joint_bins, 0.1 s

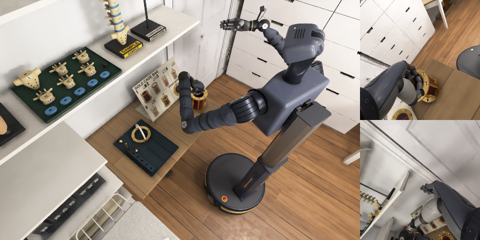R joints 47 43 -25 102 -89 43 -111, 601 -123 1372, 1 100 -4, 100 -1 -9, 96, tips 15 -12 123, 21 106 124, 4 106 125, -13 107 122, -28 104 102. L joints 33 30 -30 93 76 -90 -61, 490 145 1012, 0 0 -100, 8 100 0, 0, tips 17 -40 106, 20 -51 107, 6 -44 68, -10 -42 60, -22 -41 54. Torso joints 860. Base. Camera -243 752 2058, 48 -30 -82, -53 -85 0

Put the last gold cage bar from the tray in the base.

128 128 128 128 128 128 128 255 128 128 128 128 128 128 128 128 128 128 128 128 128 128 128 128 128 128 128 128 128 128 1 129 131 131 127 124 132 128 129 129 128 128 128 128 128 128 128 128 128 128
